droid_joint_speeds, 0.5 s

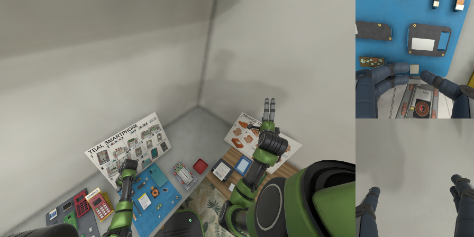R joints 41 0 138 1 -75 -19, 501 -538 1274, 87 -46 19, -3 34 94, 126, tips 0 -75 146, 12 74 147, -12 74 147. L joints 3 -4 88 -37 -106 -61, 377 306 770, -4 5 -100, -57 82 6, 17, tips 0 18 130, 12 -16 131, -12 -16 131. Torso joints 701. Base. Camera 112 -11 1707, 67 -9 -73, -13 -99 0

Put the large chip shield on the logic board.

[0.00, 0.00, 0.00, 0.00, 0.00, 0.00, 0.00, 0.000, 0.000, 0.000, 0.000, 0.000, 0.000, 0.000, 0.000, 0.000, 0.00, 0.01, -0.08, 0.00, 0.07, 0.01, 0.87, 0.000, 0.000, 0.000, 0.000, 0.000, 0.000, 0.000, 0.000, 0.000, 0.000, 0.000, 0.000, 0.000]
